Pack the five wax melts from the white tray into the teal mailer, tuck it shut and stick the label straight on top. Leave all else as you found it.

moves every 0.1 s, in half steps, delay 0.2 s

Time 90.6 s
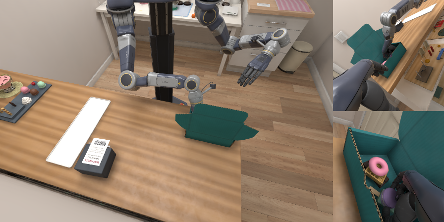C555 R539678351500600500542500409024t516520606i516574607m506544567r490541560l479540554e450636390 L599647404479596482571528564096t515512623i521394624m504394625r487393622l472396602e596646481

R498488500t498497501i500503500
R498476500t499496502i499504500
R499460502t500494506i499508508m500500502r500500502l500500501
R497436503t500494507i499505507m500500505l500499502
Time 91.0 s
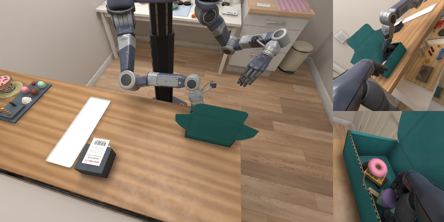C555 R539675351500600500542500409029t514517607i516577608m506544567r490541560l479540554e450635389 L599647404479596482571528564096t515512623i521394624m504394625r487393622l472396602e596646481

R493414506496500499500i499505507m500500506l500499504e499468480
R479406515488500495500m500500505r500500502l500499504e482476484
R461414526484500492500t500498502i500502501l500500502e463492493
R434444533485500491500r500500502l501500502e440514506
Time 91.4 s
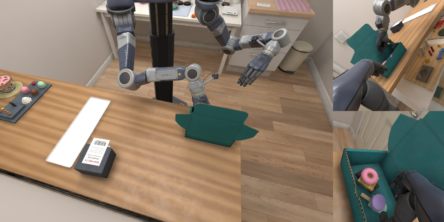C555 R538658352502600496542495410038t514511614i515584616m506543572r490541562l478539558e449630386 L599647404479596482571528564096t515512623i521394624m504394625r487393622l472396602e596646481

R411474538490500494500m500500501r499500502e421530521
R400488539493500496500e413536534
R398492537493498496500r500500502e411534542
R397492531493496498500e410530551
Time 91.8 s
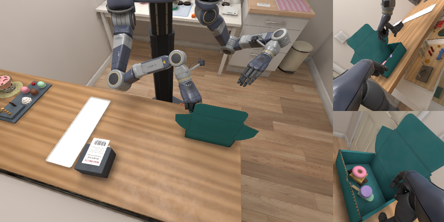C555 R521649359508599487542485411040t515509616i515584616m506543574r490541564l479539560e433635390 L598647404479596482571528564096t515512623i521394624m504394625r487393622l472396602e596646481

R397488525496496499500r500499501e411524557
R398482519496492499500e411518565
R396478513496490499500e411512573
R395476509498490499500e414504579
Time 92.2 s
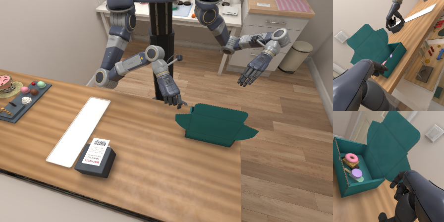C555 R499646364511598482545479413040t515509616i515584616m506543574r490540566l479539560e413641402 L599647404479596482571528564096t515512623i521394624m504394625r487393622l472396602e596646481

R397474507498488499500
R399474506496488499500
R405476507496490499500
R423480506498492500500
